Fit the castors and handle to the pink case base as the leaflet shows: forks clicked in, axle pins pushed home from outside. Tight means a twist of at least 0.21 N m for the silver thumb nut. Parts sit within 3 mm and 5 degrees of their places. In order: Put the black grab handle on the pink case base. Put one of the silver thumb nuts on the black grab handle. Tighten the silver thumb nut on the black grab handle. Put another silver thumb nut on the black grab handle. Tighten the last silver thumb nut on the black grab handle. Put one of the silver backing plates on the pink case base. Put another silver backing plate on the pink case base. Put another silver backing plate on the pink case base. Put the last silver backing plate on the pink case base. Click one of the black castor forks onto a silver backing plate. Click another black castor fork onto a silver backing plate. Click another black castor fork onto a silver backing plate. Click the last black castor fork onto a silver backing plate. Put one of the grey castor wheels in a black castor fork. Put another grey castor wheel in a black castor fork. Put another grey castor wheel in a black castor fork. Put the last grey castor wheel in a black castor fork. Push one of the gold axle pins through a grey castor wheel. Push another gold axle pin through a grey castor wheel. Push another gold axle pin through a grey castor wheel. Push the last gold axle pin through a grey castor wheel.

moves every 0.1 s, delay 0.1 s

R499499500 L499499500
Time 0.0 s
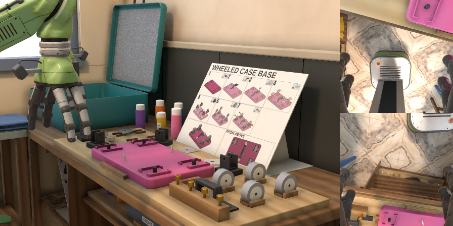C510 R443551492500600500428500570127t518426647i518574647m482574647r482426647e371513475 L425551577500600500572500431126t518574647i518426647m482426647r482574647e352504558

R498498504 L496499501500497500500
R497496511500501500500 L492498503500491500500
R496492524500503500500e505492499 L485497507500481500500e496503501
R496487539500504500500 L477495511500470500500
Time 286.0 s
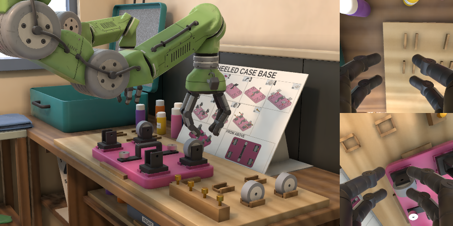C510 R523561533500600501401500488030t518477647i518523646m482522646r482477646e465522487 L462564668500600500554500416043t518530646i518471646m482471646r482529646e419501603

R538504444499550500500
R537504445499549500500
R533509450499544500500
R528513458499536499500
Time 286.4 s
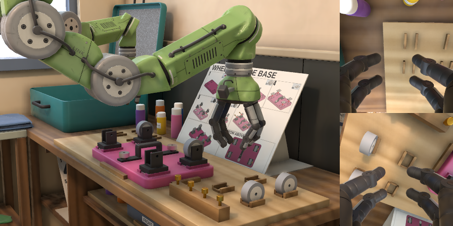C510 R539563511500600501417499556030t518477647i518523646m482522646r482477646e472524481 L462564668500600500554500416043t518530646i518471646m482471646r482529646e419501603

R519513471499525499500
R510510484499514499500
R503505494 L499499499
hold
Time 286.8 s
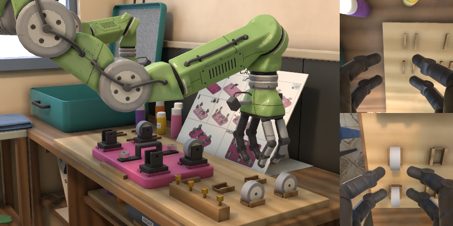C510 R548568499500600500444500583030t518477647i518523646m482522646r482477646e477526477 L462564667500600500554500416043t518530646i518471646m482471646r482529646e419501603

R499499500
R499500500500500500500
R499500499
R499501499
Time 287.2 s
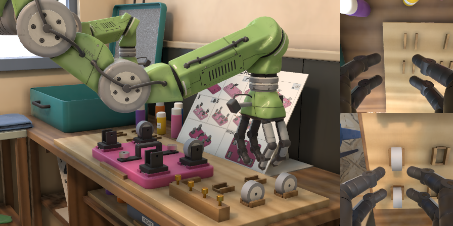C510 R549569498500600500445500584030t518477647i518523646m482522646r482477646e477526477 L462564667500600500554500416043t518530646i518471646m482471646r482529646e419501603

R499507499
R498515500
R498522500
R498525499
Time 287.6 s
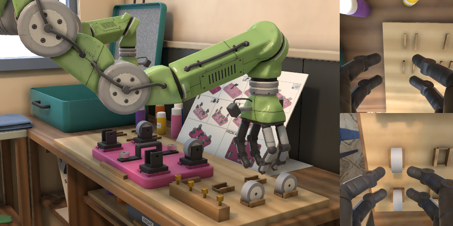C510 R549571498500600500445500584030t518477647i518523646m482522646r482477646e476527477 L462564667500600500554500416043t518530646i518471646m482471646r482529646e419501603

R499519499
R499510499
R499503499
hold
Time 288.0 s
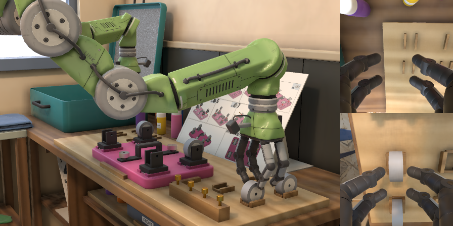C510 R548580498500600500445500584030t518477647i518523646m482522646r482477646e475529477 L462564667500600500554500416043t518530646i518471646m482471646r482529646e419501603

hold
hold
Rt500506499i500495500m500496500r500505500
Ri500491500r500509500
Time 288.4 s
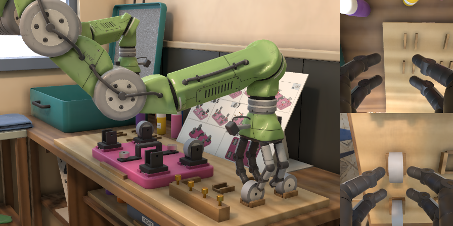C510 R548580498500600500445500584030t518477647i518523646m482522646r482477646e475530477 L462564667500600500554500416043t518530646i518471646m482471646r482529646e419501603

Rt500506500i500495500m500496500r500504500
Rt500504500i500495500m500496500r500504500
Rt500499500i500499500m500496500r500503500
Rt500499500i500499500m500496500
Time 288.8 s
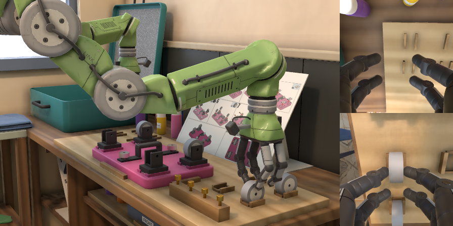C510 R548580498500600500445500584018t518483647i518517647m482517646r482484646e475530477 L462564667500600500554500416043t518530646i518471646m482471646r482529646e419501603

Rt500505499i500494498m500496499r500504499
Rt500510497i500488495m500491496r500509496
Rt500513495i500483493m500486494r500514494
Ri500483493m500489495r500511495
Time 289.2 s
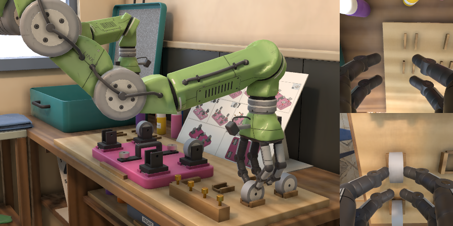C510 R548580498500600500445500584016t518484647i518516646m482512645r482489645e475530477 L462564667500600500554500416043t518530646i518471646m482471646r482529646e419501603

R500497499t500512495i500482493m500493497r500507497
R500493499
R496485501
R490476505
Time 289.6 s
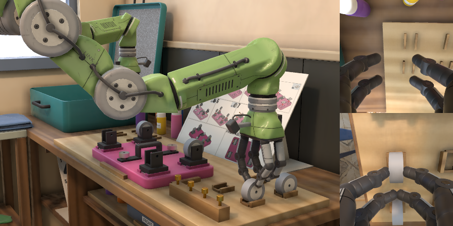C510 R548579498500600500445500584015t518485646i518516646m482507643r482494643e475529477 L462564667500600500554500416043t518530646i518471646m482471646r482529646e419501603

R479471513499500499500
R465472522498500499500
R453476530497500499500
R447479534497501499500
